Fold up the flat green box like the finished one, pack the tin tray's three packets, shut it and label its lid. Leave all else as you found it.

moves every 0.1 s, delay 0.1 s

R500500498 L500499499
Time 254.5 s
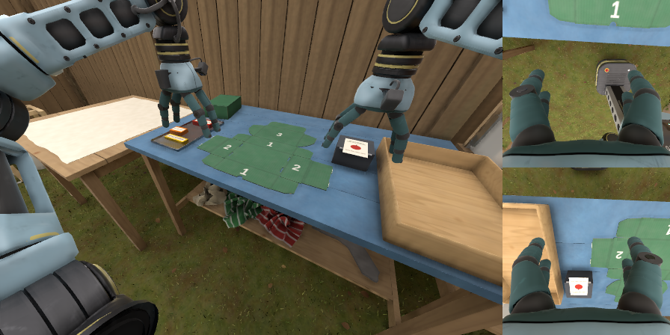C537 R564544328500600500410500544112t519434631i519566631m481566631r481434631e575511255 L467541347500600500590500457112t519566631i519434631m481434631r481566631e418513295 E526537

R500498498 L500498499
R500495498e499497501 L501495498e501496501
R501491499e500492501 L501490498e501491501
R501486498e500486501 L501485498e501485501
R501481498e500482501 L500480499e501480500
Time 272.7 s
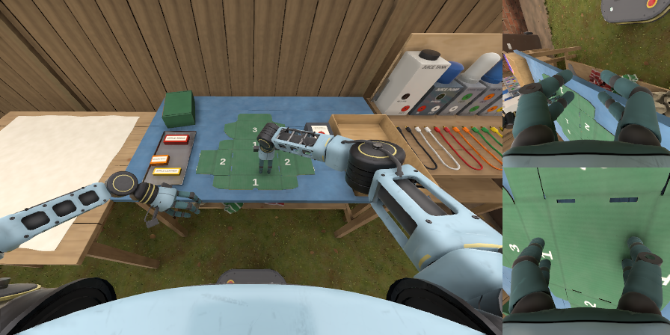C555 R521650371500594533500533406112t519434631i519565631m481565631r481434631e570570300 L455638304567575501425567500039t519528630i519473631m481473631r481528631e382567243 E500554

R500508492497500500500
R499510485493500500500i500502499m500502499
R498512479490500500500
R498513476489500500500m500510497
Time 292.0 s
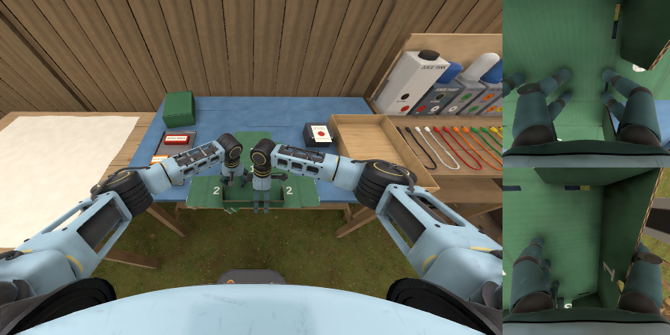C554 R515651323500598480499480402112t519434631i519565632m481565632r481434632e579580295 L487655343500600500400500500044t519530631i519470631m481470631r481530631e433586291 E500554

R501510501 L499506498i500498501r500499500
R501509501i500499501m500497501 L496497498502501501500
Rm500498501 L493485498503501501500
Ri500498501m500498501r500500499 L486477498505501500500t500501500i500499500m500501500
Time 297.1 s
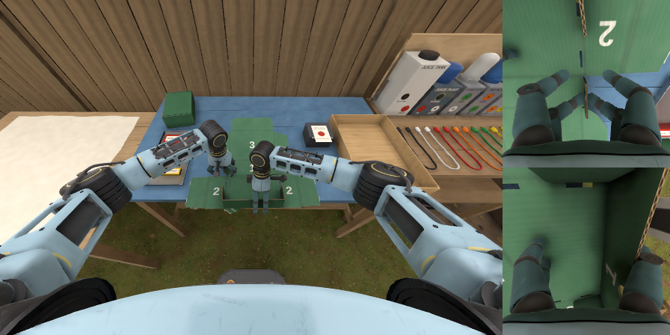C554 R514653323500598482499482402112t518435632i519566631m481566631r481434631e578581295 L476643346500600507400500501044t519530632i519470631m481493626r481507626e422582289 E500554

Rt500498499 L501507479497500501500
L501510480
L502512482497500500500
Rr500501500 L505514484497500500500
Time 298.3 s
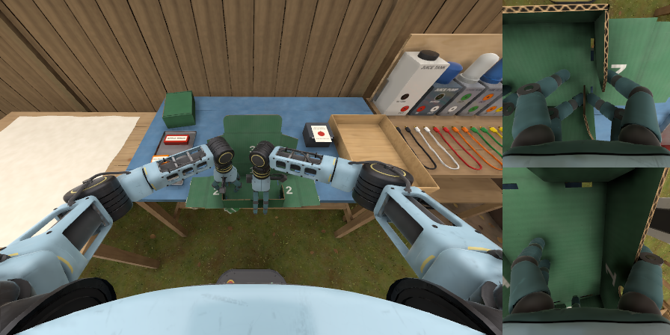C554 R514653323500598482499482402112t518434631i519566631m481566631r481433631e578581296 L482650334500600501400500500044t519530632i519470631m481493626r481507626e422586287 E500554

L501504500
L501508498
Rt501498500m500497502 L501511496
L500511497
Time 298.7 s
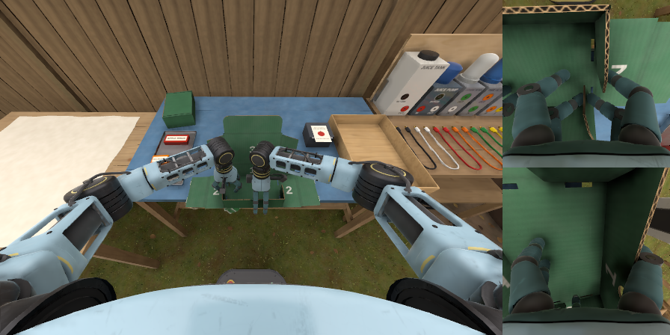C554 R514653323500598482499482402112t518434631i519566631m481566631r481433631e578581296 L482651334500600501400500500044t519530632i519470631m481493626r481507626e422586287 E500554

hold
Ri500499501
Rr500503501
Rm500496501 L501503501
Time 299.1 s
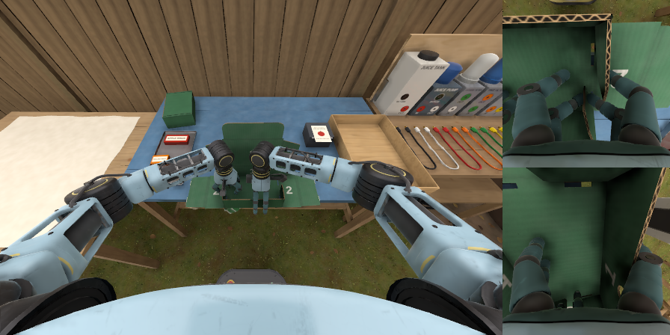C554 R514653323500598482499482402112t519434631i519565631m481567631r481433631e578581296 L482653333500600501400500500044t519530632i519470631m481493626r481507626e422587287 E500554

Ri500499501r500503502 Lt500491500i500508500
Rt500498499 Lt500480499i500512500
Lt500474494i500518496
Lt500474492i500518495
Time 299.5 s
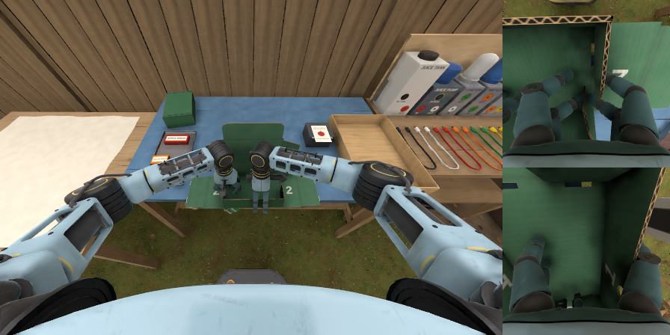C554 R514653323500598482499482402112t519434631i519567631m481564632r481434631e578581296 L482653333500600501400500500025t519518631i519477631m481493626r481507626e422587287 E500554

Rt500499499i500497501m500499500 Lt500476489i500517494
Lt500478489i500516493
Ri500496501m500501500 Lt500478486i500516492
Rr500502500 Lt500477482i500517492
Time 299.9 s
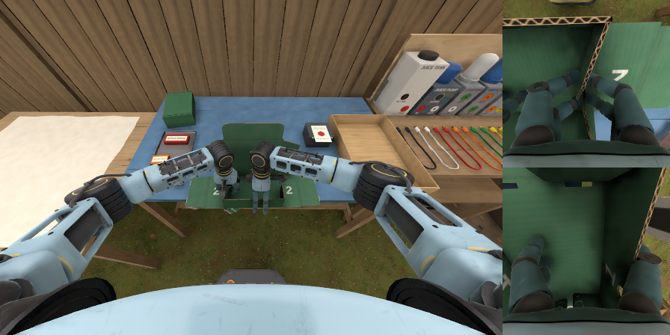C554 R514653323500598483499483402112t519433631i519567631m481564632r481434632e579581296 L482653333500600501400500500000t518499626i519485629m481493626r481507626e422587287 E500554

Rm500501500 Lt500478481i500519491
hold
Rt500500499
Rt500501500
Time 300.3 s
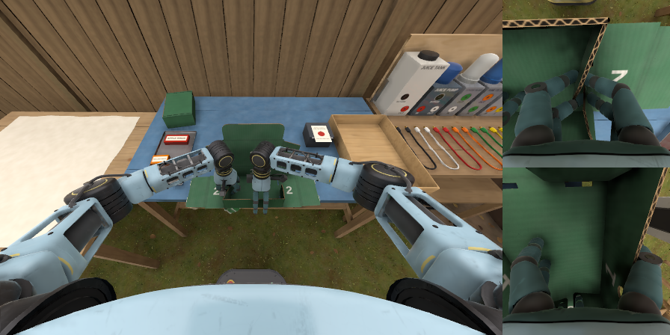C554 R515653323500598482499482402112t519433630i519565631m481566631r481434631e579581296 L482653333500600501400500501000t518496624i519483629m481493626r481507626e422587287 E500554

Ri500499501m500499500
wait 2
Ri500498501 L502505502
R503506498498500500500t500501501 L502507502
R505488492503501499500r500501501 L502509502
R508469485508503499500 L501510502
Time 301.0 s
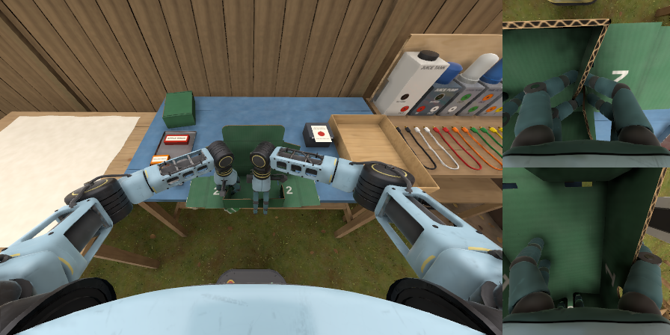C554 R515653323500599483499483401112t519433630i519566631m481566631r481434631e579581295 L482653333500600501400500501000t518496624i519483629m481493626r481507626e423587287 E500554

R513455484511508499500i500499500 L501510500
R520455486511512499500i500501499m500501500r500499500
R527464493509517499500
R533475500506520499500e533484491
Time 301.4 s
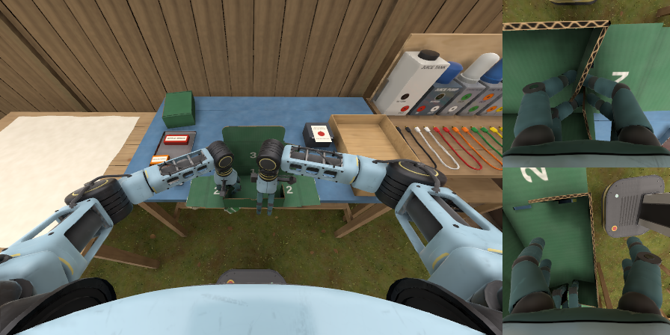C554 R520639318500600497489497401112t519434631i519565631m481566631r481435632e589577294 L482654333501600501400501501000t518494623i519481629m481493626r481507625e422587286 E500554

R536485505503522499500e530488489
R538493508500522499500
R538498510499522500500
R539500511499523500500
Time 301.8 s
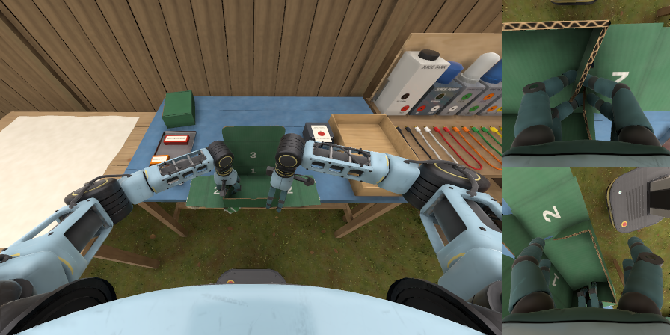C554 R532634320500600501464501407112t519434631i519566631m481567631r481434631e601573290 L482653333501600501400501501000t518494622i519481629m481493626r481507625e422587286 E500554

R539501512500523500500
R539502512500523500500
R538503514501522500500
R537505516501522500500
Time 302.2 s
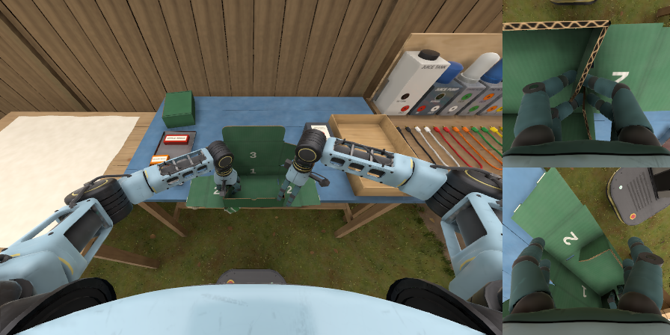C554 R545634324499600501439500420112t519434631i519566631m481567631r481434631e609571284 L482654333501600501400501501000t518494622i519481629m481493626r481507625e422587286 E500554

R537508518501522500500
R537509519502523500500
R537510519502523500500
R536510520502523500500
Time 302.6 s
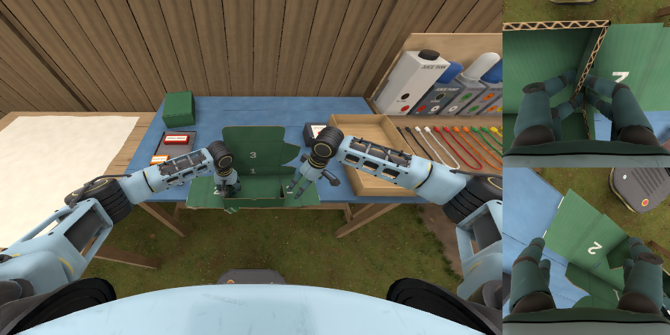C554 R558636331499600502420501440112t519434631i519566631m481567631r481434631e614570279 L482654333501600501400501501000t518494622i519481629m481493626r481507625e422587286 E500554

R532511523502522500500
R528513528502522500500
R523516533502522500500
R519517537502523501500
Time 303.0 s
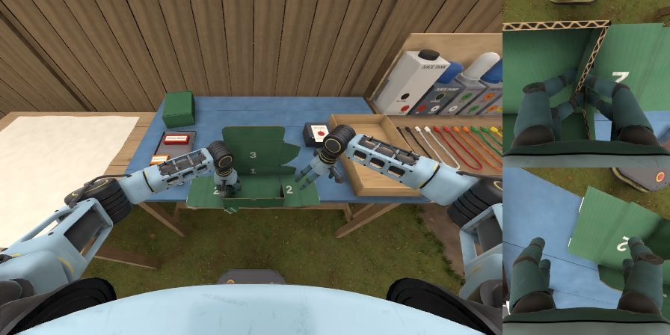C554 R569641339500600504407501464112t519434631i519566631m481567631r481434631e615571278 L482654333501600501400501501000t518494622i519481629m481493626r481507625e422587286 E500554

R513517543501522501500
R506516547501522501500
R491513544501518500500e461506530
R477509534501513500500
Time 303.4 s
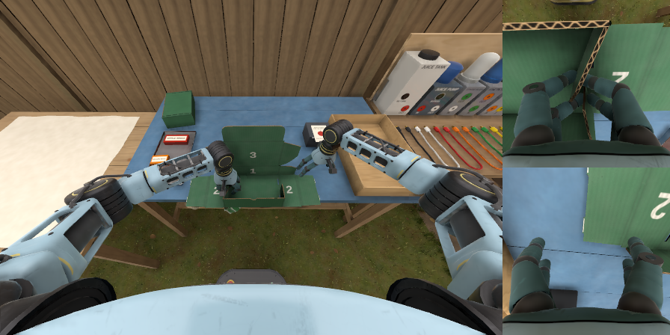C554 R574647354499600504400500491112t519434631i519566631m481567631r481434631e608574284 L482654333501600501400501501000t518494622i519481629m481494626r481507625e422587286 E500554

R474505510502507500500
R478502486
R480501469i500511497
R483501463500500499500i500510497
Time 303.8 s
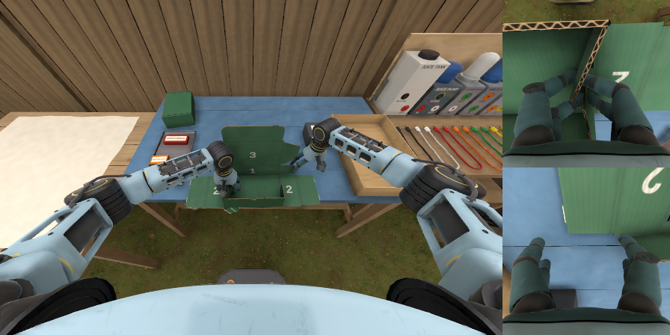C554 R567648357500600506400500500110t519434631i519561633m481567631r481434631e601575288 L482654333501600501400501501000t518494622i519481629m481494626r481507625e422587286 E500554

R482501463i500503499
R481501463
R481500464
R480500464
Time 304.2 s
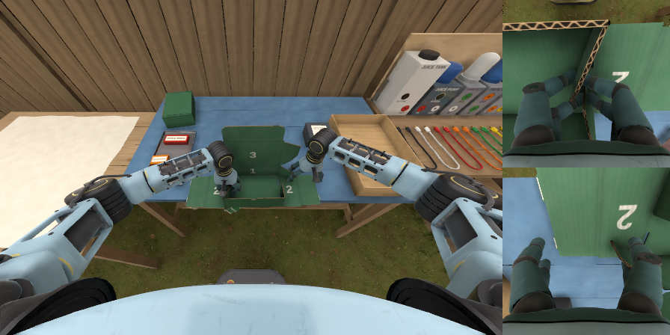C554 R561648344501600506400501500112t519434631i519566631m481565632r481434631e607576283 L482654333501600501400501501000t518494622i519481629m481494626r481507625e422587286 E500554

R477500469
R471500476m500506498e497502502
R466500489i500496502m500510497
R461500500m500511496
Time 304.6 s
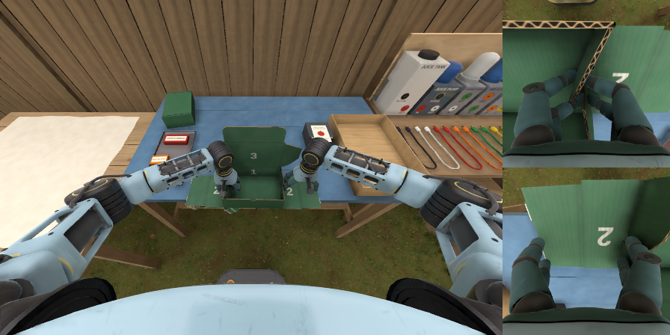C554 R553648334501600506400501501109t519434631i519559633m481558634r481434631e608577281 L481654333501600500400501501000t518494622i519481629m481493626r481507625e421587286 E500554

R460501510i500511497m500516494
R461502516i500518494m500523492
R472500521i500520493m500518492
R481500520i500517493m500512494
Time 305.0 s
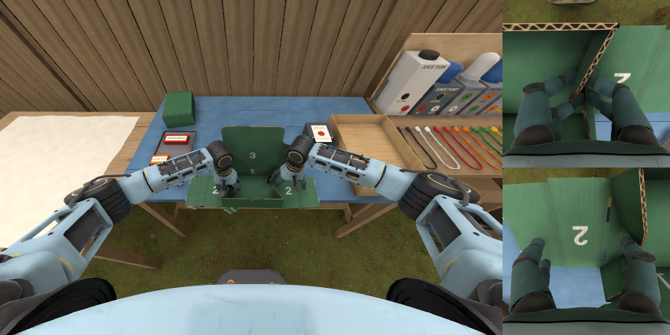C554 R542648337501600505400501500110t519434631i519561633m481568631r481434631e601579286 L482654333501600500400501502000t518495622i519481629m481494626r481507625e422587286 E500554

R491500514i500505498m500507496
Ri500498501m500502499
R499500503i500496502m500499500
R500500501m500497502
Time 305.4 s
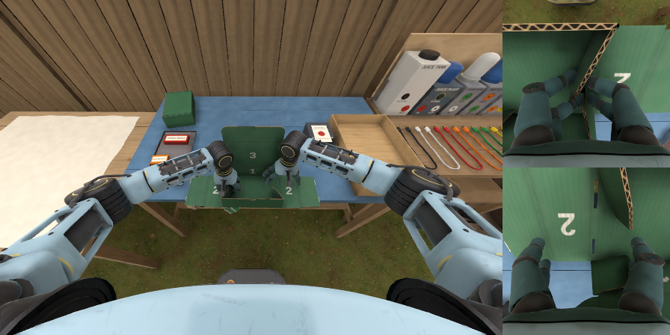C554 R538648341501600505400501499112t519434631i519569630m481575627r481434631e595580290 L482654333501600500400501501000t518494622i519481629m481494626r481507625e422587286 E500554

Ri500498501m500496502
R504500500t500506500i500493501m500488503r500506500
R519501497t500512500i500487500m500481503r500512500
R536500494501501500500t500511500
R548499493503501500500t500511499i500490499m500486501r500510499
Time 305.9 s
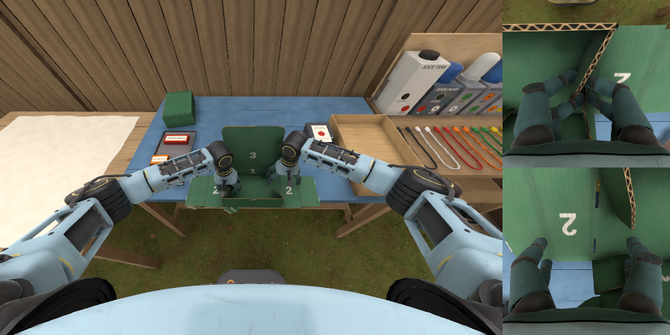C554 R540648341501600506400501499105t519440632i519562632m481565630r481439632e596579289 L482654333501600500400501501000t518494622i519481629m481494626r481507625e422587286 E500554

R552497493505501501500t500511499i500489499m500488500r500510499
R550497490508500502500t500511495i500489498m500488498r500511499
R546497484512499504500t500513488i500488492m500488493r500511493
R539501473513498507500t500507491i500489490m500488488r500512488
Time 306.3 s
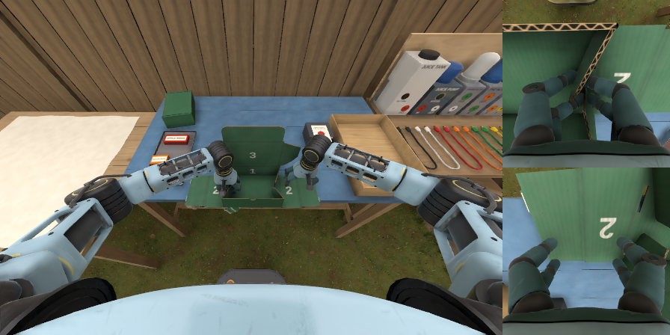C554 R557648339499599511400499500077t519455630i519548631m481548631r481451631e610577280 L482654333501600500400501501000t518494622i519481629m481494626r481507625e422587286 E500554

R531504463514497510500t500505492i500494491m500494491r500506491
R525507456513495513500t500500499i500497497m500497497r500504496
R522508453513495515500t500505498i500494500m500495501r500506501
R521509453513495515500t500500499i500498497m500499497r500502497
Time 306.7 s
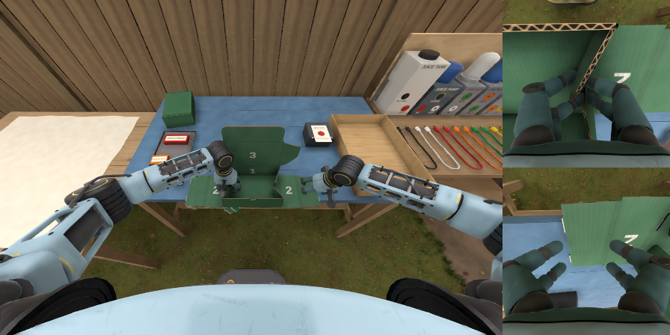C554 R569649328488595528401489496059t519463620i519538622m481538621r481462622e625570262 L482654333501600500400501501000t518494622i519481629m481494626r481507625e422587286 E500554

R519511455514495514500t500503499i500495499m500495499r500505499
R515514461515497510500t500505499i500491497m500491497r500509497
R511518468516498505500t500499500i500502498m500501498r500498498
R506522474515500501500
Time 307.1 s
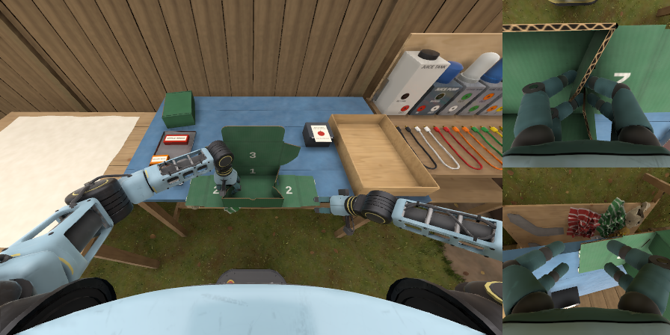C554 R576652314472586543404474488051t519466619i519533620m481533620r481467621e633559245 L482654333501600500400501501000t518494622i519481629m481494626r481507625e422587286 E500554

R502525479516501497500i500506499m500506499
R498526486516504494500
R495526493515507492500
R494526499513510489500
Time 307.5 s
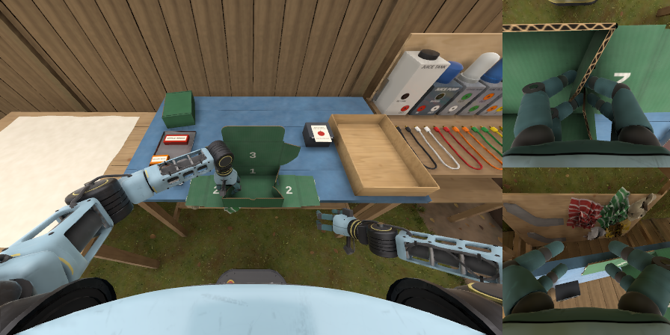C554 R578661306474577558403479484056t519464619i519536619m481536619r481464619e632562242 L482654333501600500400501501000t518494622i519481629m481494626r481507625e422587286 E500554

R493527503510512487500e485543510
R493521510507511488500
R495512518504508491500
R497504524501505494500
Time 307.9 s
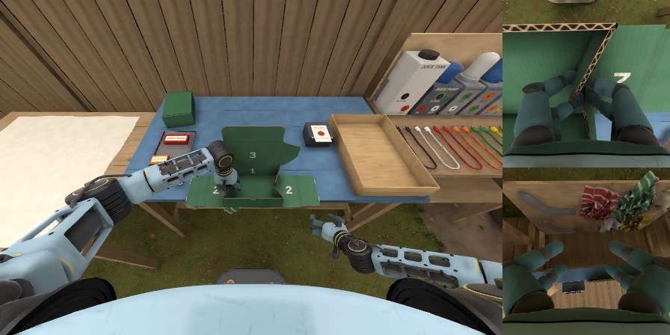C554 R576670306491571570400493495057t519464619i519537619m481537619r481463619e628575245 L482654333501600500400501501000t518494622i519481629m481494626r481507625e422587286 E500554

R499499526500503496500
R499498521500502497500
hold
hold
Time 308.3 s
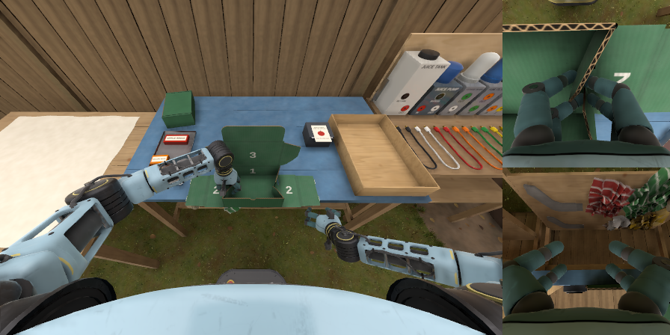C554 R576670315499570571400499499057t519464619i519537619m481537619r481463619e625580248 L482654333501600500400501501000t518494622i519481629m481494626r481507625e422587286 E500554

R499499501
hold
hold
hold
R503486499499500501500
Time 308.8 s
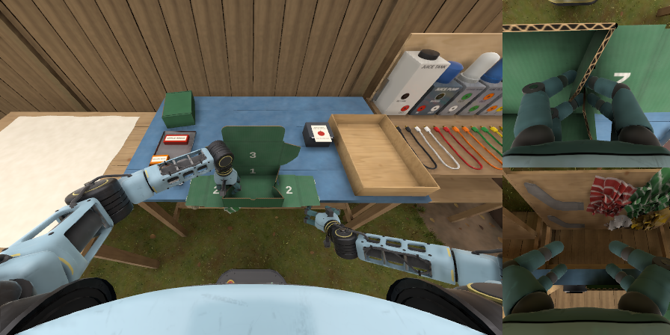C554 R576670316500570571400500500057t519464619i519537619m481537619r481463619e625580249 L482654333501600500400501501000t518494622i519481629m481494626r481507625e422587286 E500554

R505472499499499502500
R504462500498496504500
R500460501498493506500
R494459502496491508500
